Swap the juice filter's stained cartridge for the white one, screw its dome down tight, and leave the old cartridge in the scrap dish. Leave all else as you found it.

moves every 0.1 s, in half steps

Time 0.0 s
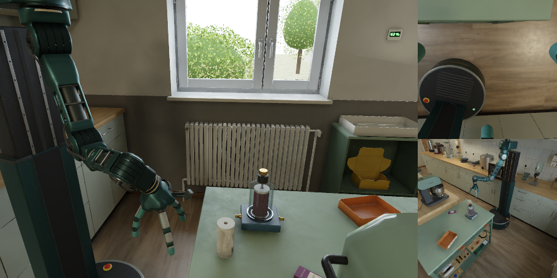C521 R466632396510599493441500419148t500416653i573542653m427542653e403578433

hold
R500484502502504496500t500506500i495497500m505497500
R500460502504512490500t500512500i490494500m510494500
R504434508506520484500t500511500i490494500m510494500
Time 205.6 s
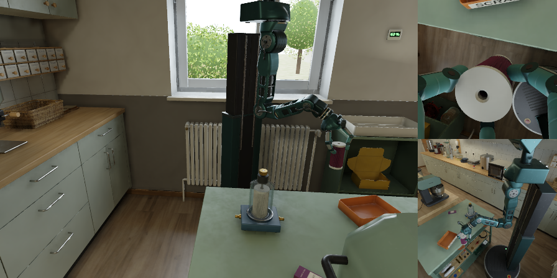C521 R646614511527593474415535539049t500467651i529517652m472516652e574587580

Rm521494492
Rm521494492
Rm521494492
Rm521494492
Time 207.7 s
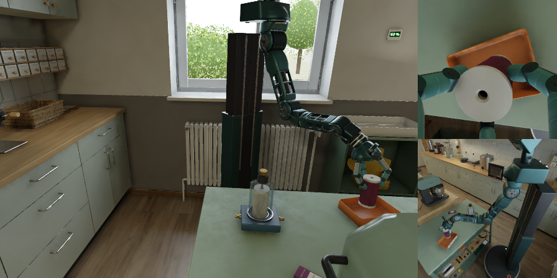C521 R653627455520593469427535558049t500467651i529517652m472516652e597577542

Rm521495492
Rm521495492
R502506499m521495492
R502526499501500502500i478488491m521495492
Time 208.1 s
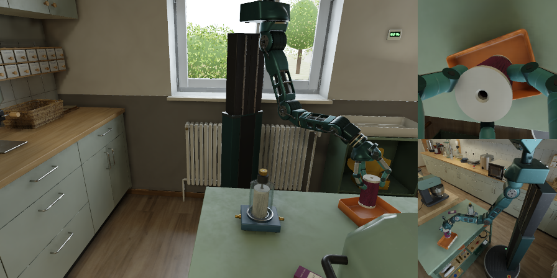C521 R653627455520593468427536558049t500467651i529517652m472516652e597577542

R502542499504500502500m521495492
R500550500504500502500i479488491m521495492
R500546500504502502500m521495492
R498536501m521495492
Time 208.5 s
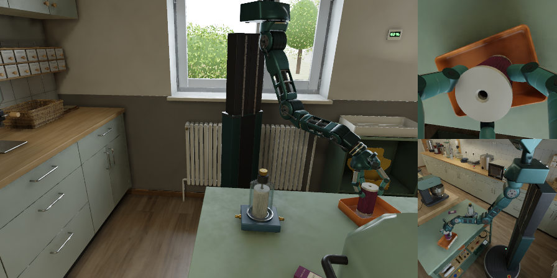C521 R653637455518594471427533560049t500467651i529517652m472516652e598576540

R500522500m521495492
R500510500m521495492
Rm521495492
Rm521495492
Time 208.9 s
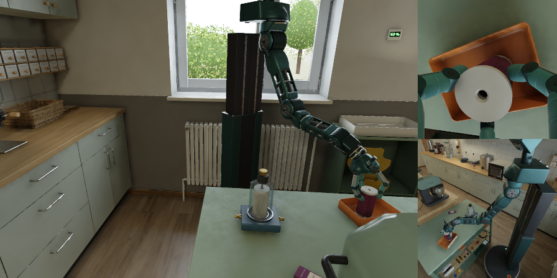C521 R653639455518594471427533560049t500467651i529517652m472516652e599575539

Rm521495492
R500504500500498500500t500508498i486492495m513496496
Rt500502499i497498499m503499499
R500504500500498500500t500499500i501500500m499500500
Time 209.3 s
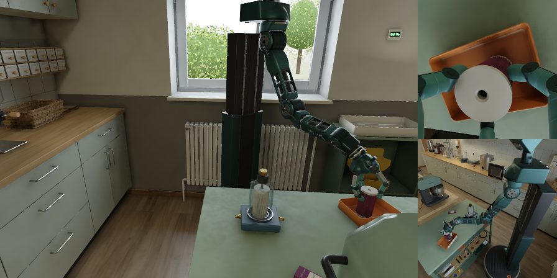C521 R653639455518594471427533559052t500466652i530517652m471517652e599575539

Rt500499500i501501500m499501500
R500498500500502500500t500499500i501501500m499501500
R500482500t500498500i502501500m498501500
R500460500t500493500i506503500m493504500
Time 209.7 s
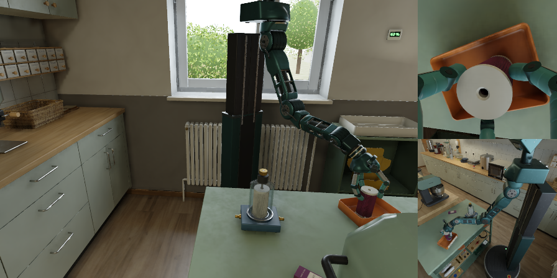C521 R653637455518594470427533560056t500464652i532519652m469518652e598576539

R500436500t500491500i507504500m492505500
R496418501497498500500
R486408501488494501500t500496501m496502501
R466412501480490503500
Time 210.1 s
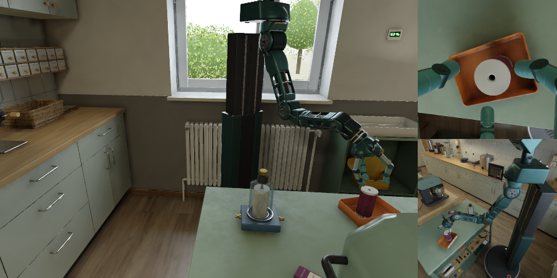C521 R652622455519593467426535557072t500455652i538522652m462522652e597577542

R436432499474488505500
R409452497474488505500
R395474496475490504500
R397488494480492503500
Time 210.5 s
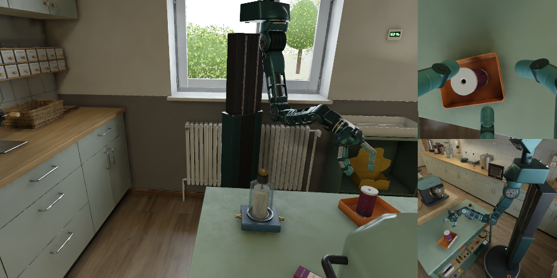C521 R633611454519585451420543543074t500455653i538522652m461523653e588582550

R414496496484494502500
R441498496488496501500
R470502498494498502500
hold
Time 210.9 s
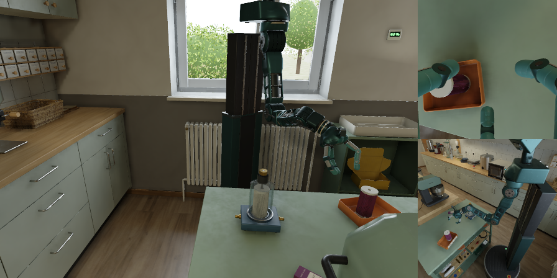C521 R622610453520581446419545537074t500455653i539522652m461523653e583584555

hold
hold
hold
hold
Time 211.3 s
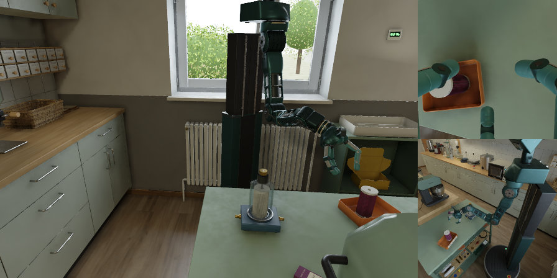C521 R622611453519582446418544537074t500455653i539522652m461523653e583584555

hold
hold
hold
hold
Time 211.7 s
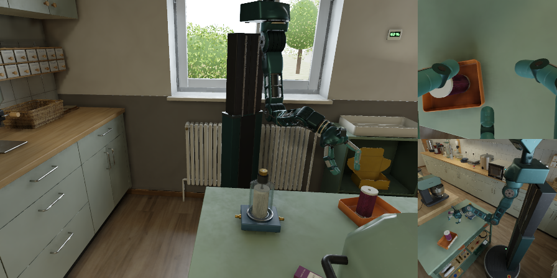C521 R622611453519582446419544537074t500455653i539522652m461523653e583584555

done
